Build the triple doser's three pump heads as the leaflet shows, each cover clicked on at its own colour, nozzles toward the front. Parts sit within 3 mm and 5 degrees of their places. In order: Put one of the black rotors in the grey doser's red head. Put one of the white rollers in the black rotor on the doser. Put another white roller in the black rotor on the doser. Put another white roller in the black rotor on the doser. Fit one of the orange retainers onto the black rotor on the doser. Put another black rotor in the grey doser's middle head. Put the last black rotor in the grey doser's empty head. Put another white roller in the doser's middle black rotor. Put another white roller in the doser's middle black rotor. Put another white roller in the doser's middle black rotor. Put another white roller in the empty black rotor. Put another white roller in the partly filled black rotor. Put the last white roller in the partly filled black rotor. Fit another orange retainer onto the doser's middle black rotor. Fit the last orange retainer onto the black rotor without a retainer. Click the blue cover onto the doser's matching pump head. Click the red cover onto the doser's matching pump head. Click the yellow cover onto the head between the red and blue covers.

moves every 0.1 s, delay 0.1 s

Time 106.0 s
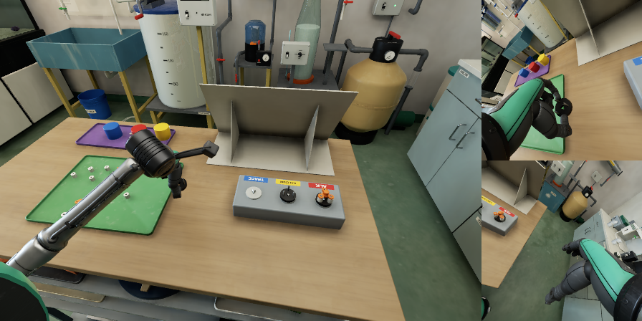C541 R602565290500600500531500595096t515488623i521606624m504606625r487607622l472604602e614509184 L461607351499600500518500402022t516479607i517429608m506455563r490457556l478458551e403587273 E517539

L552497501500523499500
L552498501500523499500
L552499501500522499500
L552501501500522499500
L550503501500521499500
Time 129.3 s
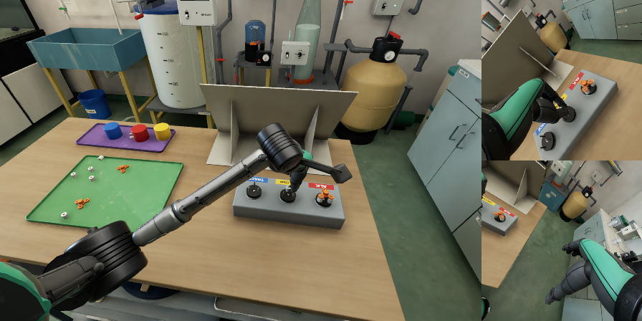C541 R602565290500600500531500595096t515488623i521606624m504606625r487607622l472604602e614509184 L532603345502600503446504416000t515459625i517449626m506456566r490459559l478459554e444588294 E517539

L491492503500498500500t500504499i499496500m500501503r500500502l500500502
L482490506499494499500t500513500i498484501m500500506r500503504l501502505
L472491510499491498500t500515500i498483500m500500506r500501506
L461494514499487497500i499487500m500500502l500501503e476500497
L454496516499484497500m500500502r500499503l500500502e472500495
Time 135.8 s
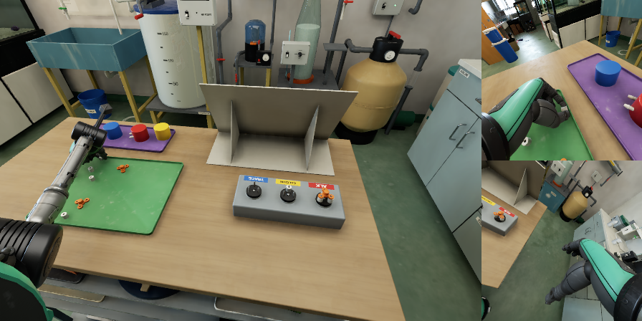C542 R602565290500600500531500595096t515488623i521606624m504606625r487607622l472604602e614509184 L379624403504591541598505479001t515466624i516443626m507456571r490460563l478461557e413580293 E517539

L500489500t501494498m500500497r500499498l500499498
L500490500
L500494500
Lt501494499m500500498r499499498l500500499
hold
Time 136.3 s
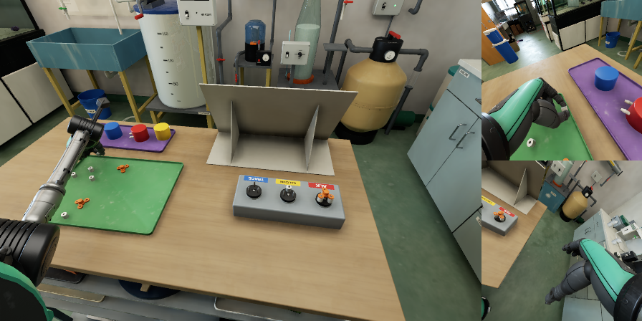C542 R602565290500600500531500595096t515488623i521606624m504606625r487607622l472604602e614509184 L379619403504591541598505479001t515466624i516443626m507456568r490459560l478459555e413579293 E517539

hold
L501495499499500501500
L503490497497501501500
L508487491490503502500e494495501
L514487485483506504500
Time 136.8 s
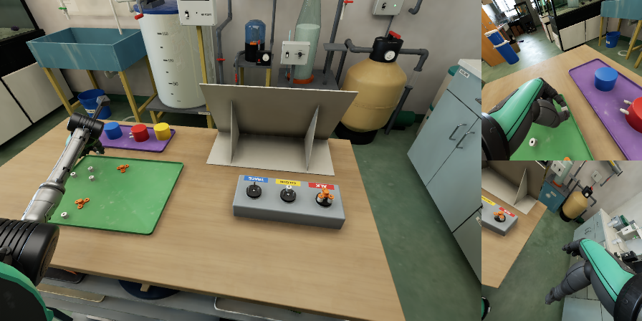C542 R602565290500600500531500595096t515488623i521606624m504606625r487607622l472604602e614509184 L379617403504592539597505478001t515466625i516444626m507456566r490458559l478459554e412579293 E517539

L517490482478508506500
L518494482475509507500
L518496482475509508500
L519498482475509509500
L520500481475509511500
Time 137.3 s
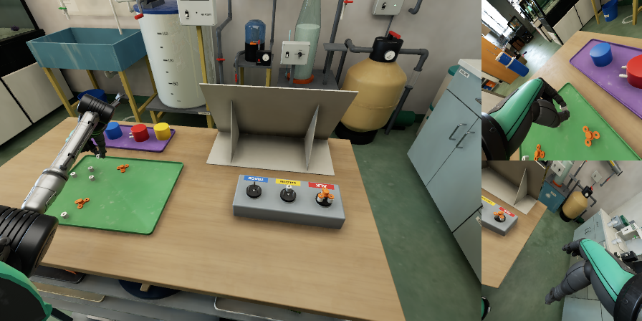C542 R602565290500600500531500595096t515488623i521606624m504606625r487607622l472604602e614508184 L387613392494600501592506462001t515466625i516444626m507456566r490458559l478459554e412576296 E517539

L520502481476509512500
L520504481477509512500
L520506481477509513500
L519509481478508514500
L519512482479508514500
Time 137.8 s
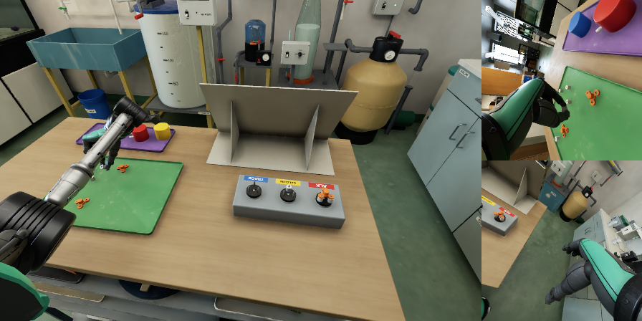C542 R602565290500600500531500595096t515488623i521606624m504606625r487607622l472604602e614508184 L397614380468587462583506444001t515466625i516444626m507456566r490458559l478459554e417575299 E517539

L517517484482508513500
L513522486486506511500
L507520491492503506500
L503515497497501502500
L500508500
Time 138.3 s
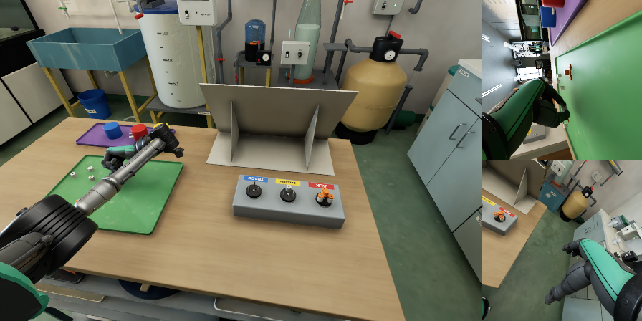C542 R602565290500600500531500595096t515488623i521606624m504606625r487607622l472604602e613508184 L404623371446564446574505433001t515466625i516444626m507456566r490458559l478459554e424578300 E517539

hold
hold
hold
L500501500
L500502500
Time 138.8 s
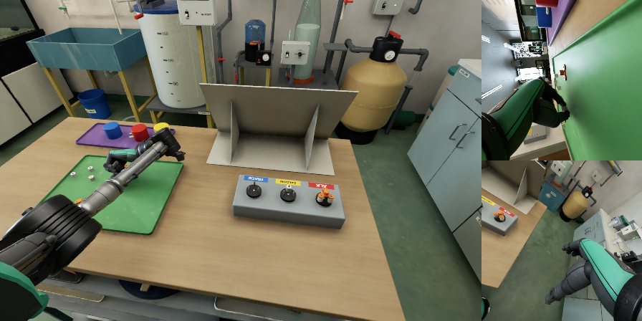C542 R602565290500600500531500595096t515488623i521606624m504606625r487607622l472604602e614508184 L404625371446564445574505433001t515466625i516444626m507456566r490458559l478459554e425579300 E517539

L500503500
hold
hold
Lt502495499i500504499m500500501r500500501
hold
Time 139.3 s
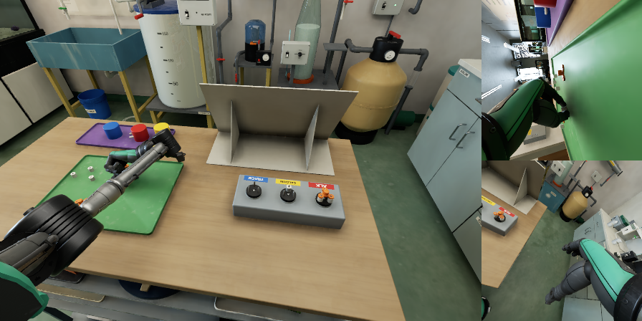C542 R602565290500600500531500595096t515488623i521606624m504606625r487607622l472604602e614508184 L404626371446564445574505433001t515466625i516444626m507456566r490458559l478459554e426579300 E517539

Ll501500501
Lm500500501r500500501
hold
L499501500
hold
hold
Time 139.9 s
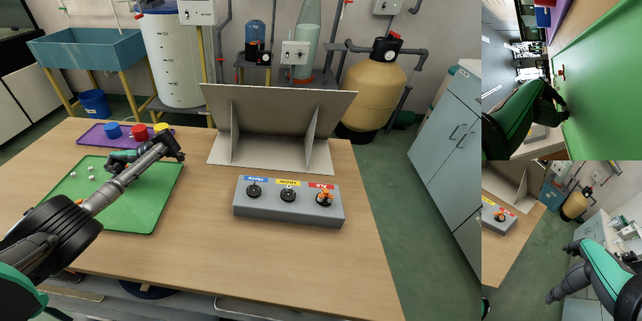C542 R602565290500600500531500595096t515488623i521606624m504606625r487607622l472604602e613508184 L404626371446564445574505433002t515466625i516443626m507456568r490458560l479459555e426579300 E517539

Lt502497499i501503499
Lt501499500i500501500
Lt500501500i500499500
L500500499t500502500i500499500
Li500498500
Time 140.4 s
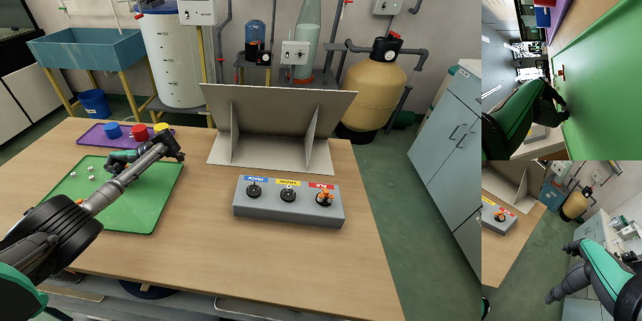C542 R602565290500600500531500595096t515488623i521606624m504606625r487607622l472604602e613508184 L403626371446564445574505433002t515466625i516442626m507456568r490458560l479459555e426579300 E517539

Lt501503500i500497500
Lt501506500i499493500m500500501r500500501l500500501
Lt501513500i499489500m500500502r500501503l500500502
Lt501513499i499491499r500502503
Lt501511499m500500502r500502503l500500502
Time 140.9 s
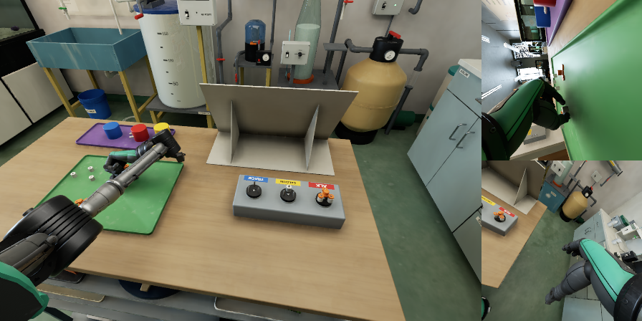C542 R602565290500600500531500595096t515488623i521606624m504606625r487607622l472604602e614508184 L404626371446564445574505433012t514472624i515435626m507456569r490459561l478459556e425579300 E517539

Lm499500502r500500502
Lt502503500r500500502l500500501
Lm500500502l500500501
Lt502500501m500500502r500500501
Lt502499501m500500502l500501501
Lt502498501r500500501
Lt502497501m500500502
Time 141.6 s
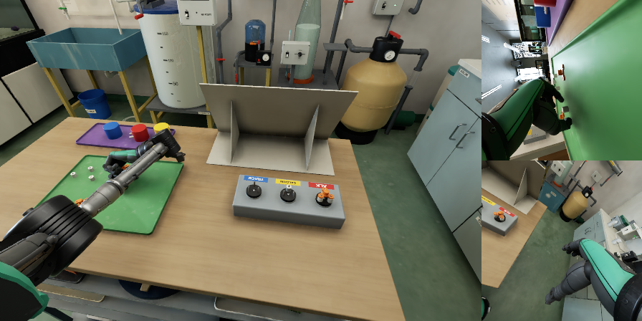C542 R602565290500600500531500595096t515488623i521606624m504606625r487607622l472604602e613508184 L404626371446564445574505433024t515482624i515430625m506456573r490460566l478460559e425579300 E517539

Lt502496500l501501501
L499501500t502496500
Lt502496500
hold
Lt503497500
Lt503497500
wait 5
L499500500t504498499
L499497500
L500493500501500499500
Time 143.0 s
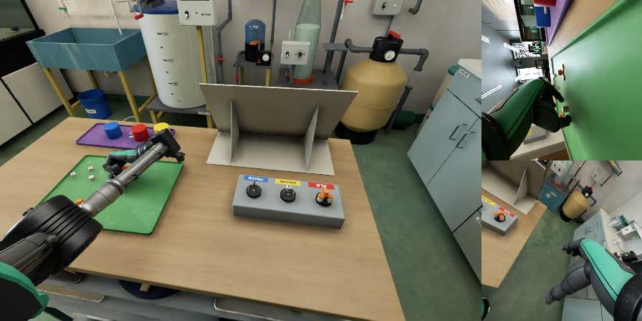C542 R602565290500600500531500595096t515488623i521606624m504606625r487607622l472604602e613508184 L403626371446564445574505433018t516476624i515430625m506456574r490460566l479461560e425579300 E517539

L500490500506500496500t501500500
L499489499510501492500t498501500
L498488498513501489500t497501500
L498487498514501487500e473502482
L498488498513501488500
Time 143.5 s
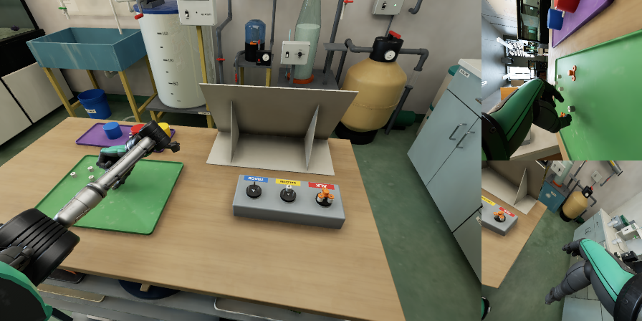C542 R602565290500600500531500595096t515488623i521606624m504606625r487607622l472604602e614508184 L404621371455579457574506433018t516476624i515430625m506456574r490460566l479461560e417580295 E517539

L498489498511501490500
L499493499507500493500
hold
hold
hold
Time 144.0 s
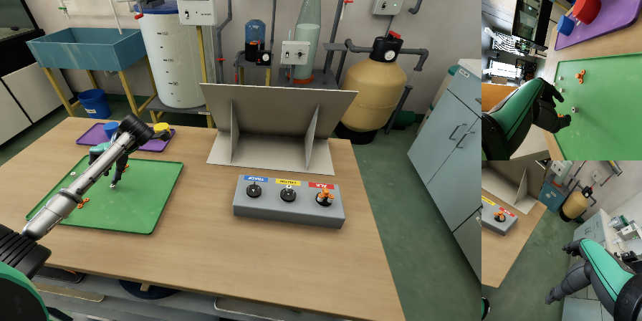C542 R602565290500600500531500595096t515488623i521606624m504606625r487607622l472604602e614508184 L403617371466589469574505433018t515476624i515430625m506456574r490460566l479461560e409581288 E517539

L499503498504503496500t500501500
L498505496509505491500t500497500i501504500m500500498r500499498l500500499
L496505495513507487500t500500501i500501500m500501500r500499500l501500500
L496505496515508484500t500499500i500501500l501500500
L496506496515509482500t500495499i500505499m500500498r500500498l500500498
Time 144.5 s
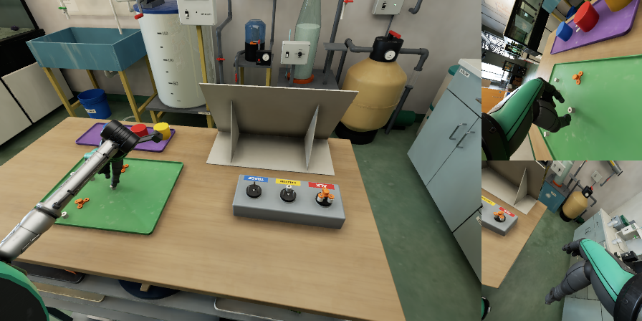C542 R602565290500600500531500595096t515488623i521606624m504606625r487607622l472604602e614508184 L403620370478596485569505428016t515475624i515431625m506457574r490459566l479461559e403582281 E517539

L496507496514508482500t500499500i500501500m500499500r500501500l499500500
L497508497509505489500t500495499i500504499m500499499r500500499l500500499
L499509498t500502501i500498501m500500502r500500502l500500501
L500506500t500498500i500502500m500500501r500499500
L500502500500500500500t500502501i500498501r500500501
